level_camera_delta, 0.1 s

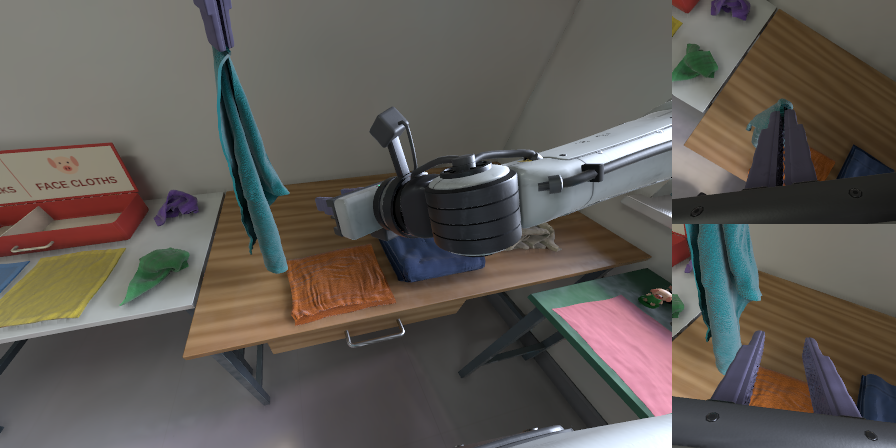R -3 242 337, -43 50 75, 87 0 50, 43. L -160 13 402, -23 87 44, 63 -22 75, 3. Base. Head -12 42. Camera 1368, 0 67 74, 100 0 0

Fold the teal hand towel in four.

L499500501495512512503 B500500500 E501500
